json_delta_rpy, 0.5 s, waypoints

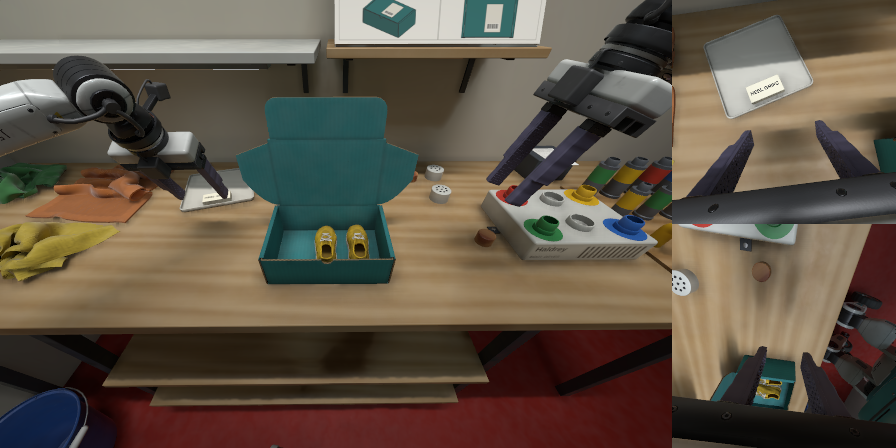R 511 -219 1002, -4 31 -95, -99 -15 0, 50. L 554 382 904, 43 7 -90, 18 -98 0, 89. Base. Head 8 42. Camera 153 12 1210, 74 10 -67, 14 -99 0

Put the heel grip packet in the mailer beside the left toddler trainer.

{"right": {"position": {"x": 0.0, "y": 0.1, "z": -0.4}, "rotation": {"roll": 0.0, "pitch": 0.1, "yaw": -0.1}}, "left": {"position": {"x": 70.9, "y": 35.3, "z": -27.0}, "rotation": {"roll": 0.2, "pitch": -0.4, "yaw": 15.1}}, "base": {"forward": 0.0, "left": 0.1, "turn_left": 0.0}}
